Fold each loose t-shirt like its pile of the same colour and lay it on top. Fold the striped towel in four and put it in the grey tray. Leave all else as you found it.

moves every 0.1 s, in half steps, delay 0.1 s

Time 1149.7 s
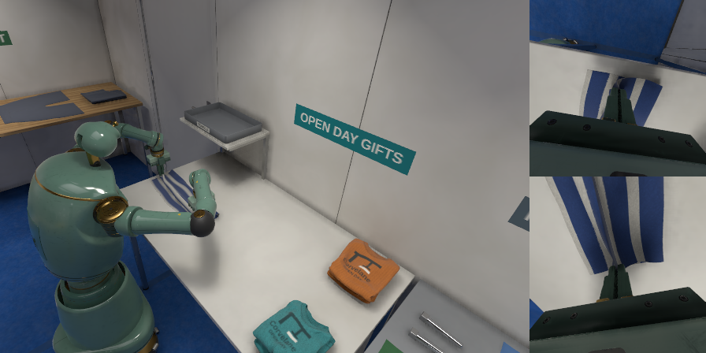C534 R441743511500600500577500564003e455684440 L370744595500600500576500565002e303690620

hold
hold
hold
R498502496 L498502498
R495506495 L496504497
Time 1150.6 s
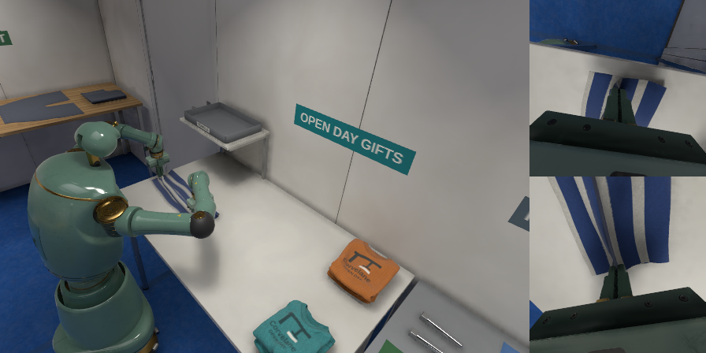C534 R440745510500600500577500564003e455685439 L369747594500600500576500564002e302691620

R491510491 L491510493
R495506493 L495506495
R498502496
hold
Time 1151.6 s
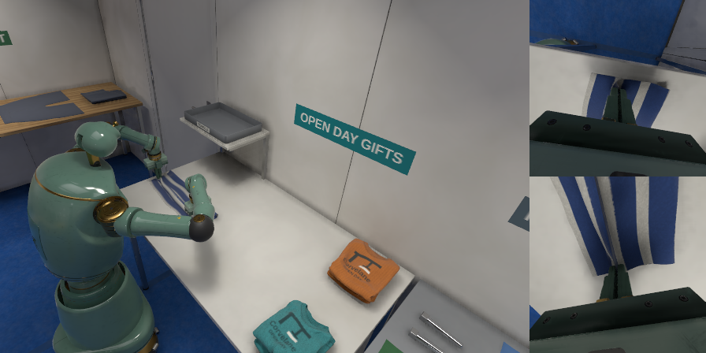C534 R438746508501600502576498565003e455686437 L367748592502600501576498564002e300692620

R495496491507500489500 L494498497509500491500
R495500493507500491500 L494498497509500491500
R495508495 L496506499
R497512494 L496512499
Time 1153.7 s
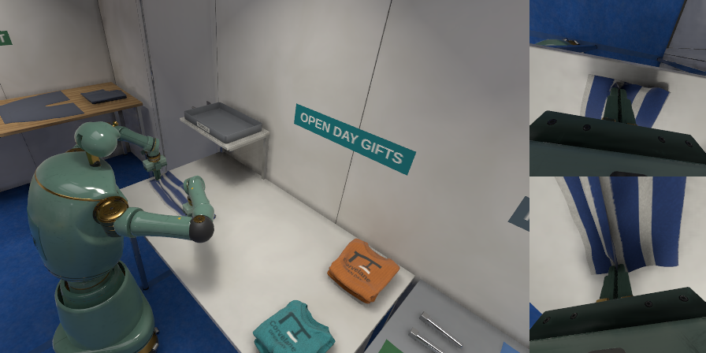C534 R436748506500600499576500565003e455687437 L366750591501600500576499565002e300693620

R498502498500500500508 L498502500500500502514
R496502497 L496502499500500500508
R493500495500500500508 L493502495
R493500493 L491500493500500500508
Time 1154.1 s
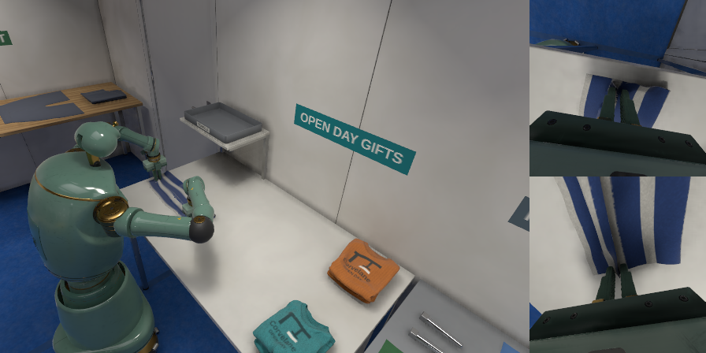C534 R435749506500600500576500565020e455687437 L366750591500600500576500565010e300693620

R493500493500500500508 L491500491500500500516
R493500493 L493502493
R491500495500500500508 L493502493500500500509
R491502495 L491500493
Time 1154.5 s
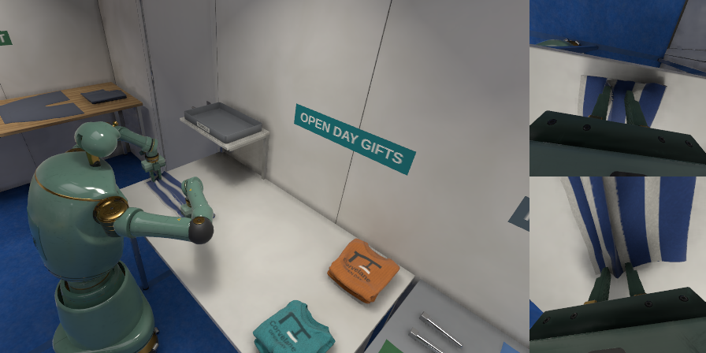C534 R434749505500600500576500565035e455688436 L364750590500600501576499565035e299693620

R493502493500500500508 L491502493500500500508
R493502493 L491502493
R491502493 L493502493
L495502495
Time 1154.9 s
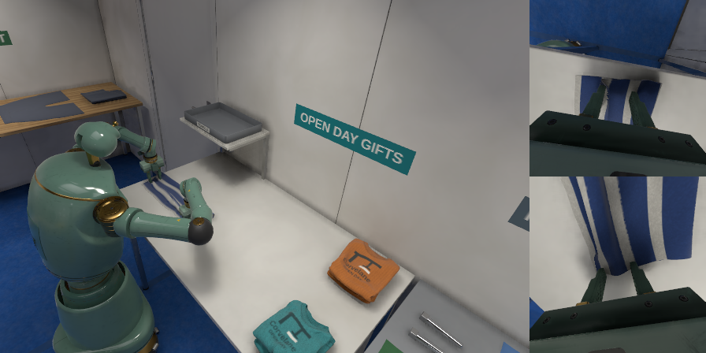C534 R432749504500600500576500565043e455688435 L362750589500600501576499565043e298693620

L498500496
hold
hold
R500492498 L500492498
R500480498 L500480498
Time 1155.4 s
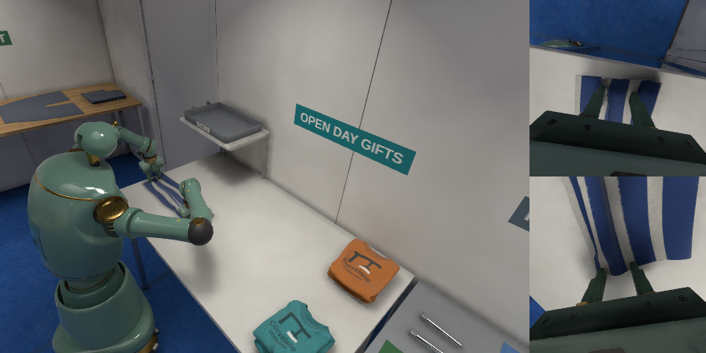C534 R432749503500600500576500565043e455688434 L362750588500600500576500565043e297693620

R500466500 L500468498498500500500
R498458502 L502458498
R497456504 L507456493
R497458504 L515458488
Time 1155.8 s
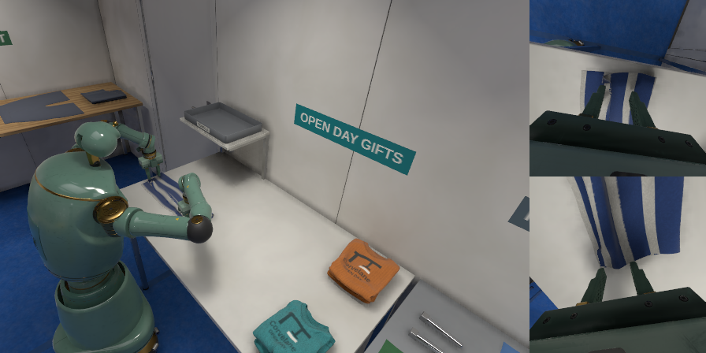C534 R432742503500600500576500565043e455685434 L363743588500600499576500565043e297689620

R495460507 L520460481
R495462509 L526462479
R495472507 L524472481
R495480507 L518482486500502500500
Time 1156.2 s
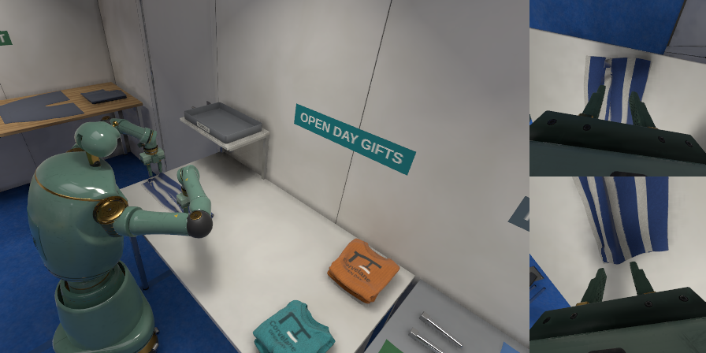C534 R431734505500600500576500565043e454681436 L367735584500600500576500565043e303683619

L509490491
hold
hold
hold
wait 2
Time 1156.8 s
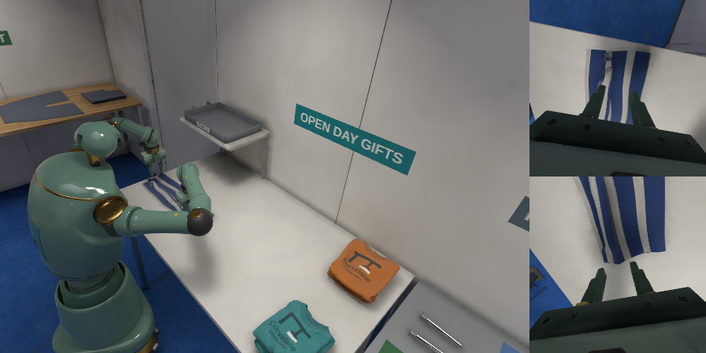C534 R431732506500600499576500565043e454680437 L369733583500600500576500564043e307681619

L501506494
L503516488500500502503
L505530479
L507540477498500500494
L504546479
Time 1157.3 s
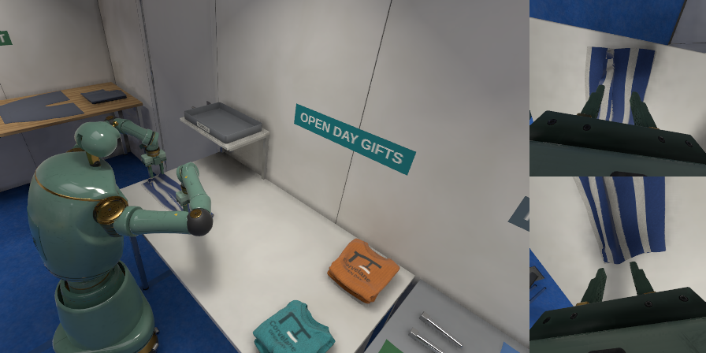C534 R431732506500600499576500565043e454680437 L370737580499600500577501564046e309683619

L502544486
L501536490500500500500
L499526494
L500514498
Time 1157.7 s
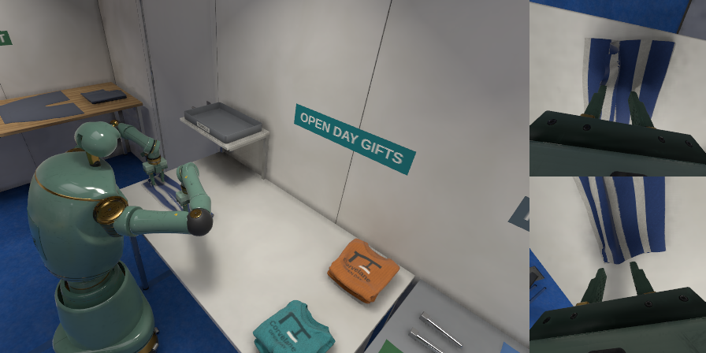C534 R431732506500600499576500565043e454680437 L371746577499600499576502564040e312688619

hold
hold
hold
L500504498
L500512500
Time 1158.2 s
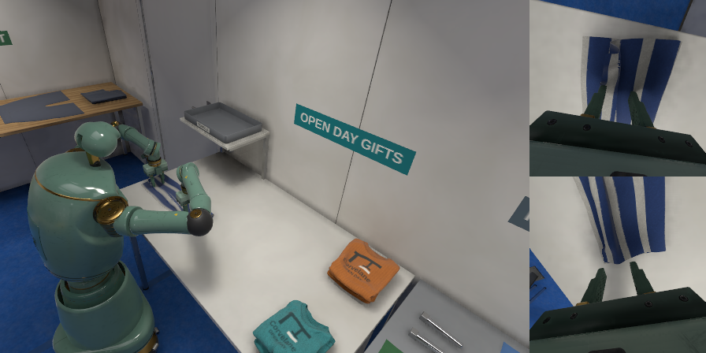C534 R431732506500600499576500565043e454680437 L371748577499600499577502564040e312690619

L500516500
L500512500
L500506500
L498504500
